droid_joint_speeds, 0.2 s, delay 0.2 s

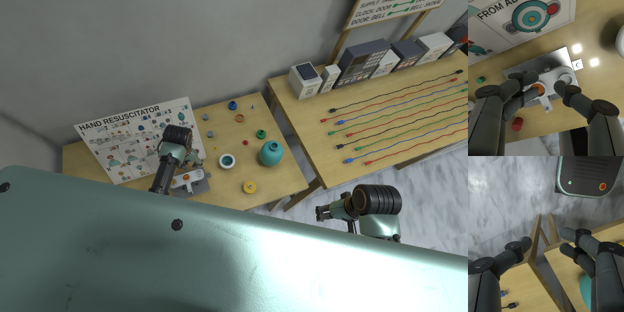R joints -27 15 128 13 -100 -90, 270 -275 917, 0 0 -100, -16 99 0, 35, tips 0 -27 146, 12 25 146, -12 25 146. L joints -7 0 98 -4 -91 96, 380 250 837, 1 6 -100, 10 -99 -6, 19, tips 0 19 145, 12 -17 147, -12 -17 146. Torso joints 866. Base. Camera 111 11 1605, 41 8 -91, 20 -98 0

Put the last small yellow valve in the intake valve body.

[0.00, 0.00, 0.00, 0.00, 0.00, 0.00, 0.72, 0.000, 0.000, 0.000, 0.000, 0.000, 0.000, 0.000, 0.000, 0.000, 0.26, -0.04, -0.24, 0.02, -0.03, -0.66, 0.85, 0.000, 0.000, 0.000, 0.000, 0.000, 0.000, 0.000, 0.000, 0.000, 0.000, 0.000, 0.000, 0.00]
